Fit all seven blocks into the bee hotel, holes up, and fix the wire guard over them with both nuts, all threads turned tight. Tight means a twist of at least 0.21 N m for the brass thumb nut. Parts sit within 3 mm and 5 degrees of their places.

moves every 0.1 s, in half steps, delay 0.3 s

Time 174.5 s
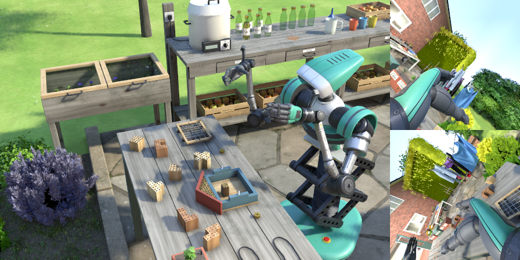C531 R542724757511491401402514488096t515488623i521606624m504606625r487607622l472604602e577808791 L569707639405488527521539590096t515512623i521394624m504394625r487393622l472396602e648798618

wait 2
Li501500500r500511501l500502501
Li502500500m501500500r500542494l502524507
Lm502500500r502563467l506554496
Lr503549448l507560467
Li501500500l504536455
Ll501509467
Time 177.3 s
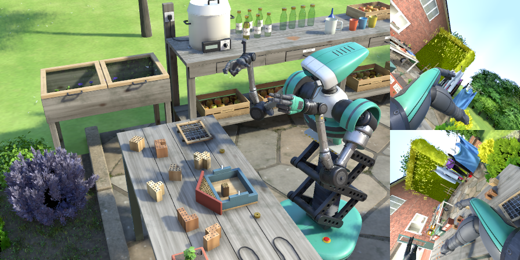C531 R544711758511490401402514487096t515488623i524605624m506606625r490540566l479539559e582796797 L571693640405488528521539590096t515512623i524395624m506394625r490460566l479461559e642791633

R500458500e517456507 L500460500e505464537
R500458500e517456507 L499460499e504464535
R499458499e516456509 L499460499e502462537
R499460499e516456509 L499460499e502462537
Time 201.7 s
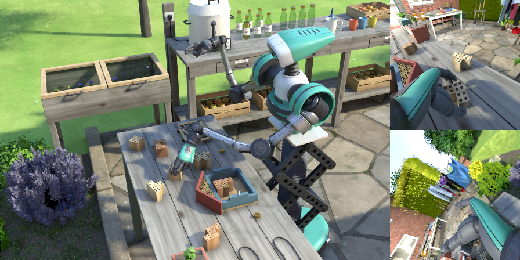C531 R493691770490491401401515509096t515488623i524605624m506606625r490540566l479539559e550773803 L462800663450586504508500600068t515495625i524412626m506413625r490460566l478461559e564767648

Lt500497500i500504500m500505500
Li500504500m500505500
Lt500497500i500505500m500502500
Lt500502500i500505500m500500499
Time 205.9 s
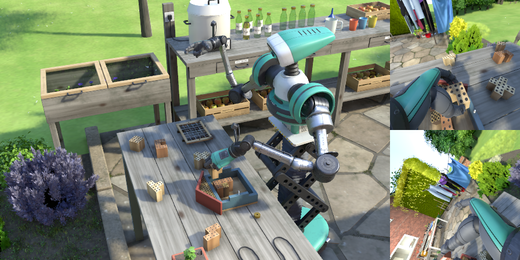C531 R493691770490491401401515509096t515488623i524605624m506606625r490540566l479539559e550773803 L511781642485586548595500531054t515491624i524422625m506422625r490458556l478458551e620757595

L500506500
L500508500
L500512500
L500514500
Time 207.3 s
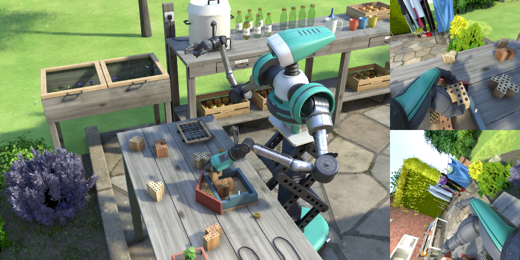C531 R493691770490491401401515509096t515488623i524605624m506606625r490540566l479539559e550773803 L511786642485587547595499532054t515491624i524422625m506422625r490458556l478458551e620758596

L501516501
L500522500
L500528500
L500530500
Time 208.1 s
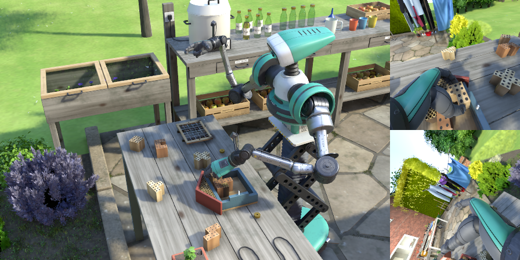C531 R493691770490491401401515509096t515488623i524605624m506606625r490540566l479539559e550773803 L511794642485587547595499532054t516491624i524422625m506422625r490457556l478458551e622760597

hold
hold
hold
Lt500492500i500504500m500504500
Lt501500500i500501500m500501500
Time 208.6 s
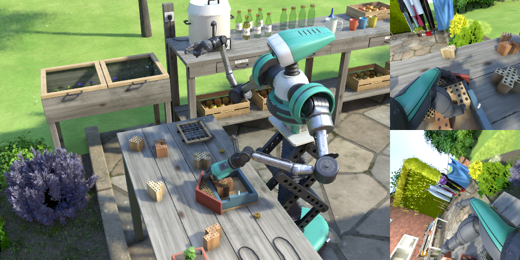C531 R493691770490491401401515509096t515488623i524605624m506606625r490540566l479539559e550773803 L511796641485587547595499532054t516491624i524422625m506422625r490457556l478458551e622760597

Lt500501500i500499500m500499500
Lt500501500i500498500m500498500
Lt500501500i500497500m500497500
Lt500502500i500497500m500497500
Lt499507500i500490500m500490500r500500503l501501503
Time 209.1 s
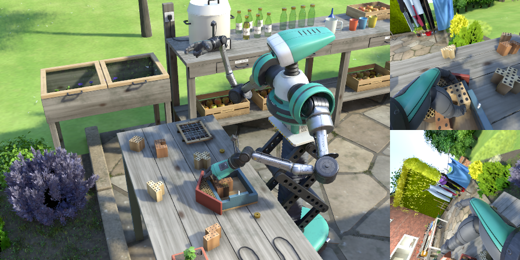C531 R493691770490491401401515509096t515488623i524605624m506606625r490540566l479539559e550773803 L511796641485587547595499532058t516493624i524420625m506420625r490457556l478458551e622760597

Lt499506500r500501504l500501503
Lt499503500r500503505l501502506
Lt499500500r500502505l500501503
L500496500t500498500m500499500r500500504l500500503
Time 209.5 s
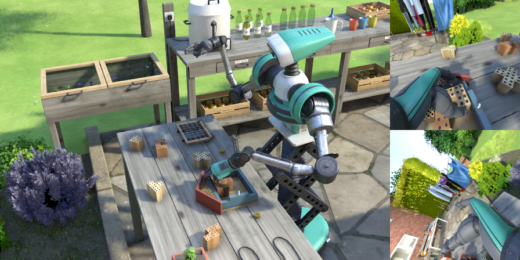C531 R493691770490491401401515509096t515488623i524605624m506606625r490540566l479539559e550773803 L511796641485587547595499532073t516499624i524411626m506411626r490458559l478459553e622760597

L500488500t500498500r500499503l500500502
L500476500r500500502
L500464500
L500452500r500501501l501500501
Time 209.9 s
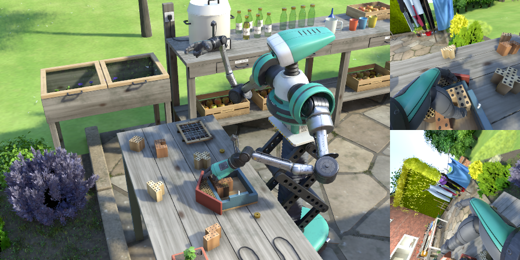C531 R493691770490491401401515509096t515488623i524605624m506606625r490540566l479539559e550773803 L511795641485587547595499532074t515498624i524410625m506409625r490459564l478460557e621760597

L499442501
L499448501r500500501
L500472500l500501501
hold
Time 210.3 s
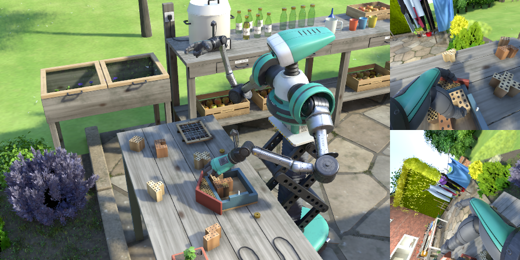C531 R493691770490491401401515509096t515488623i524605624m506606625r490540566l479539559e550773803 L511786642485587547595499532073t515498624i524410625m506409625r490460566l479460559e620758596

hold
hold
L501500501499502504500
L501502501496504507500
L504504504492508515500
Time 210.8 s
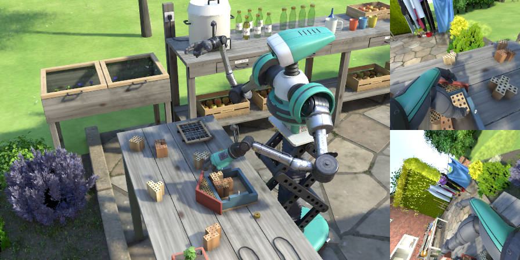C531 R493691770490491401401515509096t515488623i524605624m506606625r490540566l479539559e550773803 L511783642485587547595499532073t515498624i524410625m506409625r490460566l479461560e620757595

L507508507490512523500
L510508506489516528500
L512508508489516530500
L512510508489516530500
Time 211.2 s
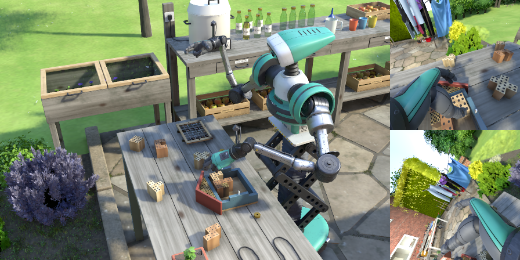C531 R493691770490491401401515509096t515488623i524605624m506606625r490540566l479539559e550773803 L511784642479587544596510526073t515498624i524410625m506409625r490460566l479461560e623756595

L512510508492514527500
L507506504494510519500
L504504504496506510500
L501502501498502506500
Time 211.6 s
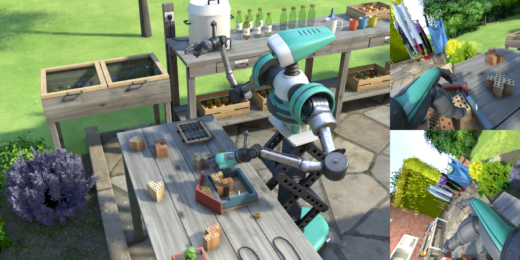C531 R493691770490491401401515509096t515488623i524605624m506606625r490540566l479539559e550773803 L513785644466585541594532513073t515498624i524410625m506409625r490460566l479461560e631753594

hold
hold
hold
L499516501
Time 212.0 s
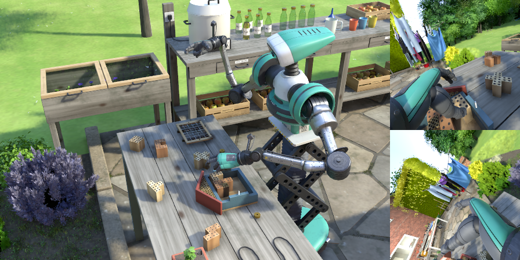C531 R493691770490491401401515509096t515488623i524605624m506606625r490540566l479539559e550773803 L513786644462584540592537510073t515498624i524410625m506409625r490460566l479461560e632753594

L497532503503500500500
L500542503
L501542501500500500500
L500538500
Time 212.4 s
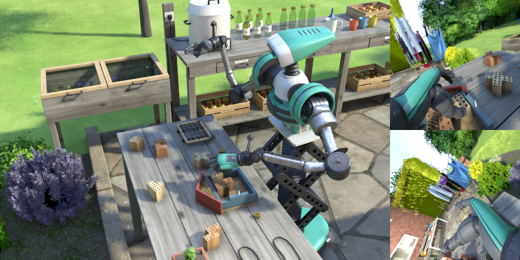C531 R493691770490491401401515509096t515488623i524605624m506606625r490540566l479539559e550773803 L513789645462583540592537511073t515498624i524410625m506409625r490460566l479461560e632755595

L500530500
L500516500
hold
L500500500
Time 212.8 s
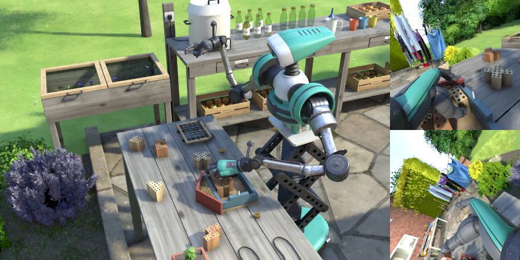C531 R493691770490491401401515509096t515488623i524605624m506606625r490540566l479539559e550773803 L513797645462583541592537511073t515498624i524410625m506409625r490460566l479461560e633759597

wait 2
L499500499
L496498499
L494498498
L494500498
L494500498
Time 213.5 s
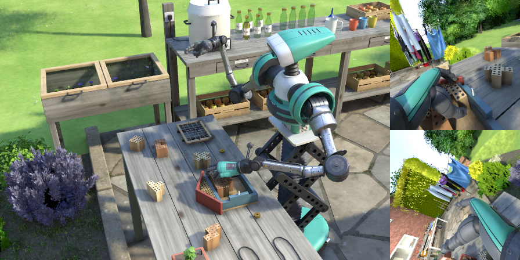C531 R493691770490491401401515509096t515488623i524605624m506606625r490540566l479539559e550773803 L513798644462583541592537511073t515498624i524410625m506409625r490460566l479461560e632759598

L493498499
hold
hold
hold
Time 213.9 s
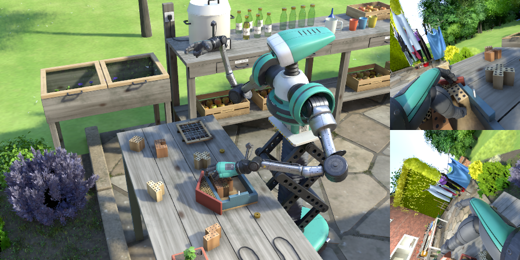C531 R493691770490491401401515509096t515488623i524605624m506606625r490540566l479539559e550773803 L511797644462583541592537511073t515498624i524410625m506409625r490460566l479461560e631759597

L499500499
L496500499
hold
hold
hold
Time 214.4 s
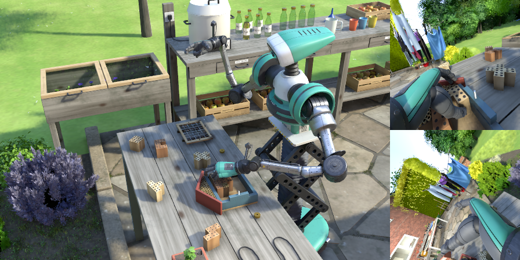C531 R493691770490491401401515509096t515488623i524605624m506606625r490540566l479539559e550773803 L511797644462583541592537511073t515498624i524410625m506409625r490460566l479461560e631759598

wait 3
L504498501
L509492502
L506478502
L503464503
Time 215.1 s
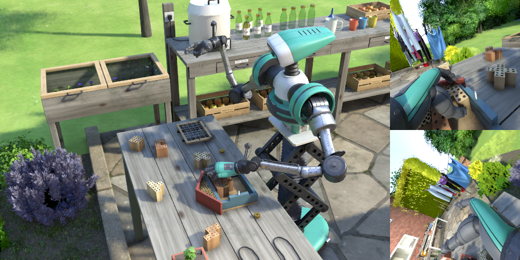C531 R493691770490491401401515509096t515488623i524605624m506606625r490540566l479539559e550773803 L511797644462583541592537511073t515498624i524410625m506409625r490460566l479461560e631759598

L500450500
L500446500
L500462500501500501500
L500484500
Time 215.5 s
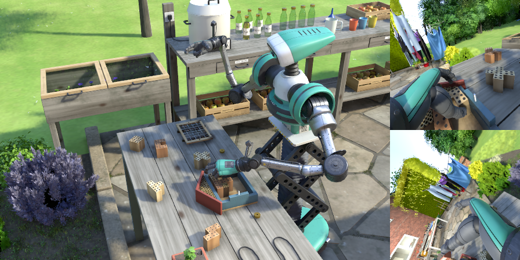C531 R493691770490491401401515509096t515488623i524605624m506606625r490540566l479539559e550773803 L512792644462583541592537511073t515498624i524410625m506409625r490460566l479461560e631757596

hold
hold
L500488500
L500476500
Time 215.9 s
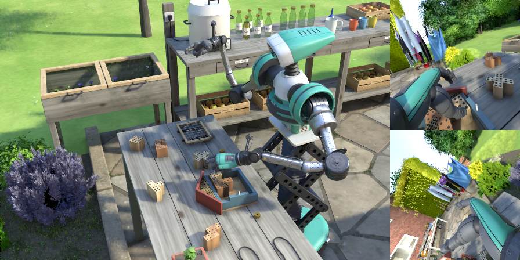C531 R493691770490491401401515509096t515488623i524605624m506606625r490540566l479539559e550773803 L512786644462583541592537511073t515498624i524410625m506409625r490460566l479461560e631755595

L500470500
L500472500
L500482500
L500492500
hold
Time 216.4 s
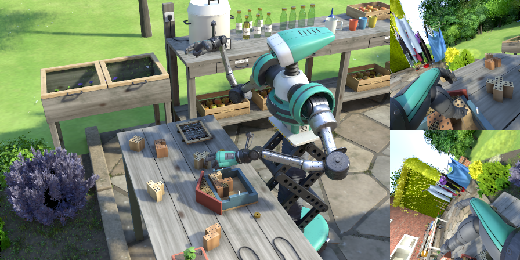C531 R493691770490491401401515509096t515488623i524605624m506606625r490540566l479539559e550773803 L512782644462583541592537511073t515498624i524410625m506409625r490460566l479461560e631752594

hold
B500502504
B500507517
B501515535
B502522552
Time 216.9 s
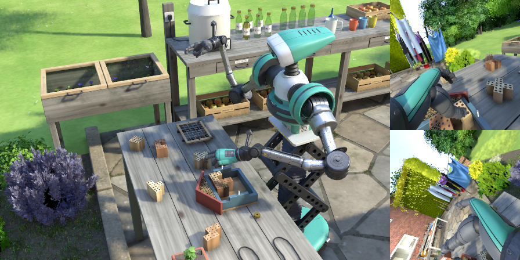C531 R493691770490491401401515509096t515488623i524605624m506606625r490540566l479539559e550773802 L512780644462583541592537511073t515498624i524410625m506409625r490460566l479461560e631752593

B502526562
B501528566
B501526563
B501522554
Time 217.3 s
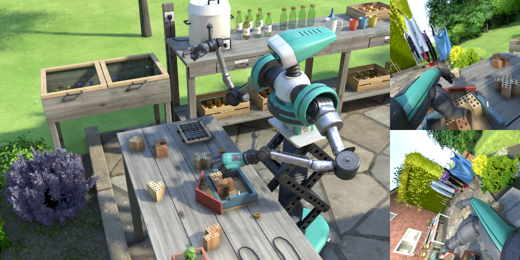C531 R489691750501490400401515498096t515488623i524605624m506606625r490540566l479539559e541773786 L522780627457583536590537521073t515498624i524410625m506409625r490460566l479461560e649752589

B501516539
B501508520
hold
hold
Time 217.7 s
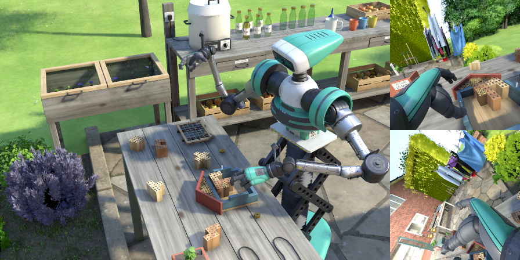C531 R489691718518491402403514481096t515488623i524605624m506606625r490540566l479539559e534773765 L541780603452583529585537536073t515498624i524410625m506409625r490460566l479461560e671752588

hold
hold
hold
hold
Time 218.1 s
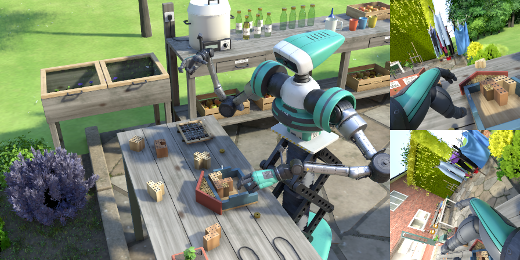C531 R488691715520490402403515479096t515488623i524605624m506606625r490540566l479539559e533773764 L543780601451583528585537538073t515498624i524410625m506409625r490460566l479461560e672752588

hold
hold
R501510499504498501500 L499498489501498499500
R501522493509494502500 L498498469504496496500
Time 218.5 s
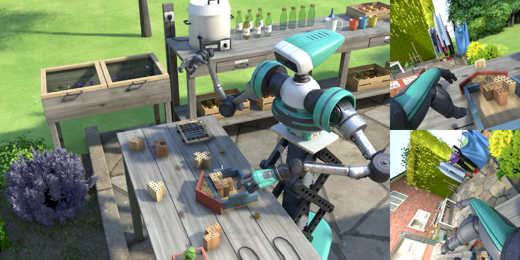C531 R489691715520491402403515479096t515488623i524605624m506606625r490540566l479539559e533773763 L544780601451583528585537538073t515498624i524410625m506409625r490460566l479461560e672752588

R503546484517488507500 L495498437511494491500
R503568479526484510500 L490496409515492486500
R503580473532482512500 L487496390517490483500
R503584473532480515500 L487496387517488483500
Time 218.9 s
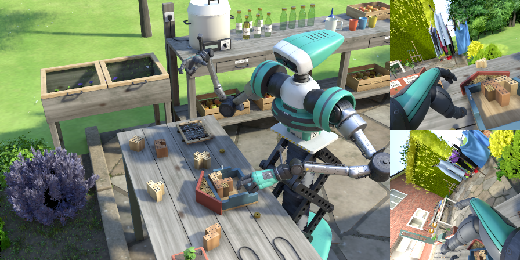C531 R489694714523495403404514477096t515488623i524605624m506606625r490540566l479539559e535774764 L543780597453583529585535540073t515498624i524410625m506409625r490460566l479461560e671750586

R504584474532480515500 L490496387519488485500
R505584473531480516500 L490496387519490485500
R505584473531480516500 L490496390519490485500
R504584471529480518500 L489498400518490486500
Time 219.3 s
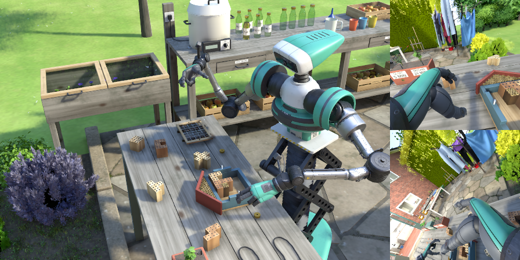C531 R490712709535518408406511467096t515488623i524605624m506606625r490540566l479539559e538776765 L541779575460584536585519550073t515498624i524410625m506409625r490460566l479461560e663749583

R504584471531480519500 L493498427512492489500
R505584470530480521500 L494498455507494493500
R507584471528480519500 L500498479503496497500
R508584473527480521500 L501500493
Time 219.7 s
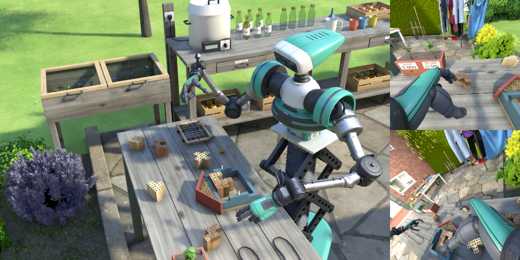C531 R491731703544542420411509456096t515488623i524605624m506606625r490540566l479539559e542777768 L539778553466582546583503556073t515498624i524410625m506409625r490460566l479461560e650752581

R508584473527480524500
R507584471526482525500
R507584471524482524500
R508584470524482524500
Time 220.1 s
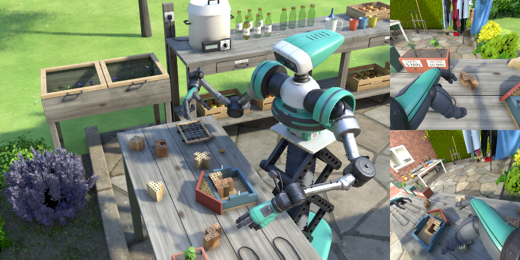C531 R492750698546563438417506444096t515488623i524605624m506606625r490540566l479539559e544778770 L539778550467582547582500558073t515498624i524410625m506409625r490460566l479461560e648751581

R508584470524480527500
R510586471523480528500
R510584471522482527500e513506501
R510578474519482524500
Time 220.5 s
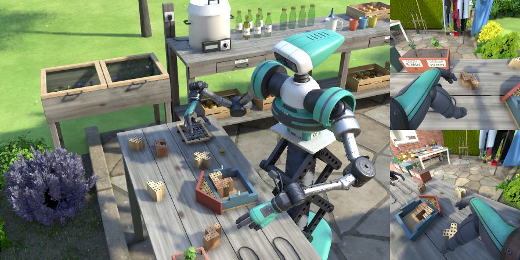C531 R494768693541581457425503434096t515488623i524605624m506606625r490540566l479539559e547778772 L539778550467582547581500558073t515498624i524410625m506409625r490460566l479461560e648751581

R507558480513486519500
R503536487508492512500
R502516494505498507500
hold
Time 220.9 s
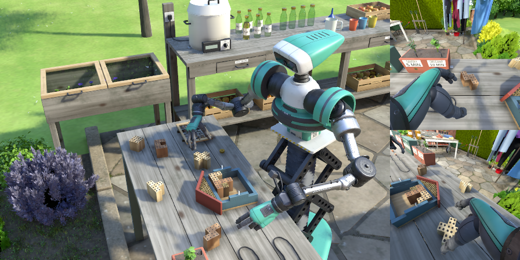C531 R495786688530592475435501424096t515488623i524605624m506606625r490540566l479539559e549779772 L539778549467582547581500558073t515498624i524410625m506409625r490460566l479461560e648751581

hold
hold
R495512503
R491528508
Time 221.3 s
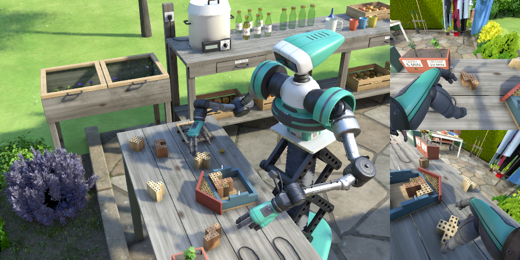C531 R495789687526594478436500423096t515488623i524605624m506606625r490540566l479539559e549779772 L539778550467582547581500558073t515498624i524410625m506409625r490460566l479461560e648751581

R492542506
R497546503
R501540501
R500528500
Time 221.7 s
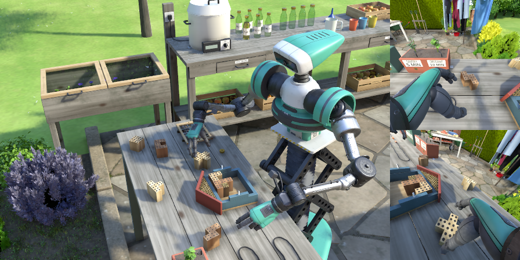C531 R494794688527594478436500423096t515488623i524605624m506606625r490540566l479539559e551779773 L539778549467582547581500558073t515498624i524410625m506409625r490460566l479461560e648751581

R500514500
hold
hold
hold
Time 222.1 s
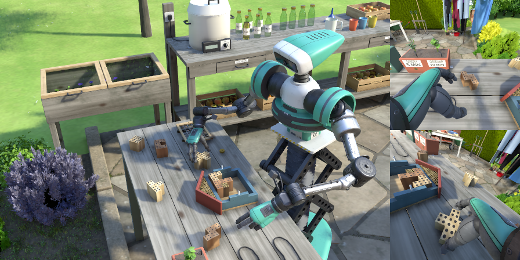C531 R494801688526594478436500423096t515488623i524605624m506606625r490540566l479539559e553780773 L539778549466582547581500558073t515498624i524410625m506409625r490460566l479461560e648751581

hold
Rt500503501i500494501m500497500
Rt500505501i500492501m500495500
Ri500493500m500495500
Rt500505501i500495500m500495500
Rt500506500i500495500m500495500
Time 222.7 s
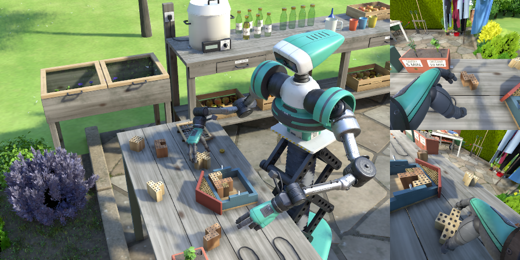C531 R494801688526594478436500423096t515491624i524599625m506603625r490540566l479539559e554780773 L539778549467582547581500558073t515498624i524410625m506409625r490460566l479461560e648751581

Ri500499500m500495500
Rt500499500m500495500
Rt500499500m500495500
Rt500509501i500495501m500499500
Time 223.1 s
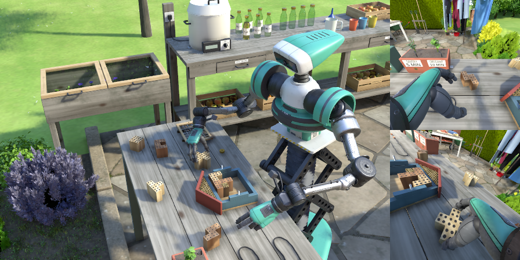C531 R494801688526594478436500423087t515495624i524596625m506597625r490540566l479539559e554780773 L539778549467582547581500558073t515498624i524410625m506409625r490460566l479461560e648751581

Rt500517502i500493501m500497500r500500498l500500498
Rt501520502i499491501m500495500r500500497
Rm500493500r500500497l501500497
Rt501517501i499490501r500500497
Rr500500497l501500498
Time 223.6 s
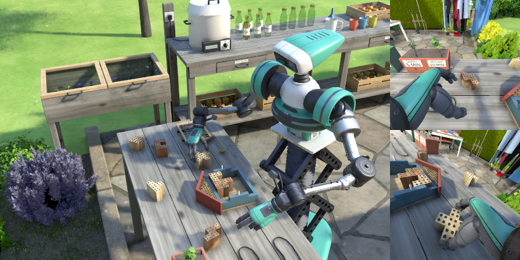C531 R494801688526594478436500423085t515496624i524596625m506596625r490540565l479539558e554780773 L539778550467582547581500558073t515498624i524410625m506409625r490460566l479461560e648751581

Rr500500497l500500498
hold
R501494499r500500497l500500498
R503484497
R509460487500494500500r500501498l500501498
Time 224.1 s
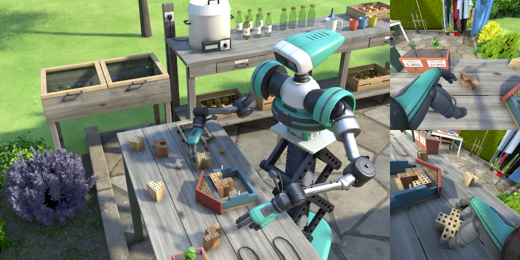C531 R494801688526594478436500423084t515497624i524596625m506596625r491539560l479539554e554780773 L539778550467582547581500558073t515498624i524410625m506409625r490460566l479461560e648751581

R518440473500486500500
R530426454500478500500
R540424442500472500500r499501499l500501499
R545426433500468500500
